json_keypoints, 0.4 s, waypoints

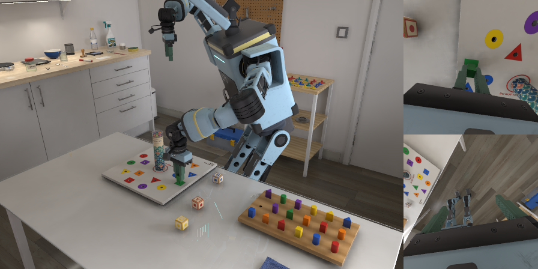R 361 -237 425, 0 0 -100, 0 -100 0, 110. L 431 363 52, 0 -1 -100, 57 -82 1, 18. Base. Camera 615 1527 778, -21 -88 -42, -97 24 -1
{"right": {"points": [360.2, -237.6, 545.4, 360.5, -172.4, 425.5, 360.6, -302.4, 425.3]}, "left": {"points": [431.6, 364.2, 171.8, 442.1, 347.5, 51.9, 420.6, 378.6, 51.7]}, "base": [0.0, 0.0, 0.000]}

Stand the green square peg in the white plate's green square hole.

{"right": {"points": [360.6, -237.4, 545.3, 360.8, -172.2, 425.4, 361.0, -302.2, 425.2]}, "left": {"points": [432.0, 364.3, 160.5, 437.8, 355.1, 40.6, 426.5, 371.6, 40.4]}, "base": [0.1, -0.1, 0.000]}
